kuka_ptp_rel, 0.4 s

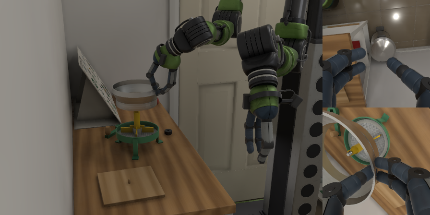R joints -54 29 70 -57 -95 -97, 518 155 225, 23 -17 -96, -78 56 -29, 0, tips 0 -7 144, 12 5 145, -12 5 145. L joints 48 9 101 -21 -76 -149, 383 611 209, 0 0 -100, 17 99 0, 30, tips 0 24 146, 12 -23 147, -12 -23 147. Torso joints 774. Base. Camera 737 1267 569, -19 -92 -34, -98 20 -1

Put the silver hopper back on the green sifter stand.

R: PTP_REL {A1 -0.02, A2 0.83, A3 -10.19, A4 0.09, A5 5.07, A6 7.85}
L: PTP_REL {A1 0.02, A2 0.05, A3 -0.10, A4 0.01, A5 0.04, A6 0.00}
L: GRIP(29.9)
